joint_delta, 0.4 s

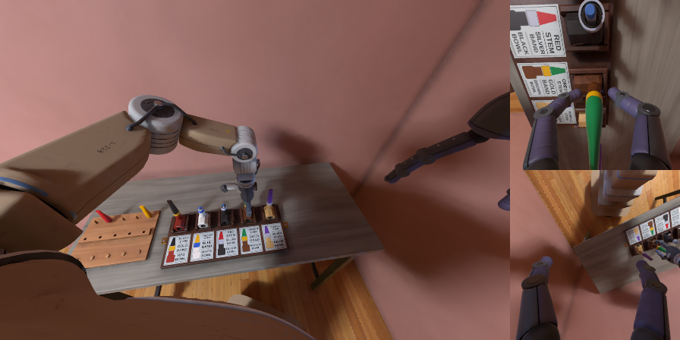R joints 151 17 -122 100 -72 55 74, 344 -195 447, 0 0 -100, 0 100 0, 126, tips 0 -74 146, 0 74 147. L joints 88 13 -117 75 -63 4 2, 428 182 76, 0 0 -100, 88 48 0, 39, tips 0 28 146, 0 -28 146. Torso joints 639. Base. Head 20 45. Camera 89 27 651, 66 24 -71, 34 -94 0

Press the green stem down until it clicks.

R502503503505499500503500i500500500 L542517508554476513529501t500500500 B500500500
